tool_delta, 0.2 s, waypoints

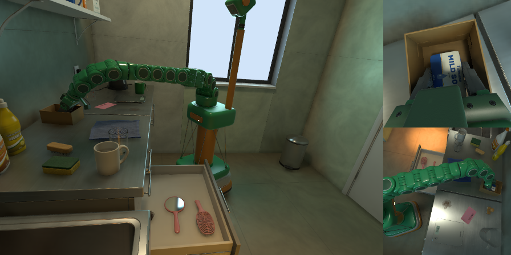R -654 414 1017, -58 82 0, 1 0 100, 60. Camera 861, 3 39 92, 100 -8 0

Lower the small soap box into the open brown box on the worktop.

R500500500500499500508
